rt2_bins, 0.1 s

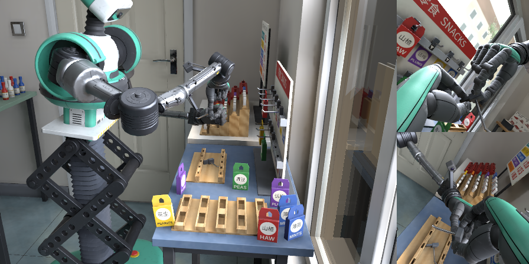R 430 20 234, -11 13 -98, -5 99 14, 15, tips 15 26 124, 16 68 125, 7 44 65, -10 42 57, -22 41 52. L 443 28 201, 2 -100 3, -91 -3 -41, 0, tips 15 -40 124, 16 -55 125, 7 -45 63, -10 -42 56, -22 -41 51. Base. Camera 528 -1213 583, -11 94 -33, 99 11 0

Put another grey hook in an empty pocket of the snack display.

0 128 128 129 128 128 128 210 128 128 128 128 128 128 128 128 129 128 128 130 128 128 129 128 128 128 128 128 128 255 128 128 128 128 128 128 128 128 128 128 127 127 128 128 128 128 128 128
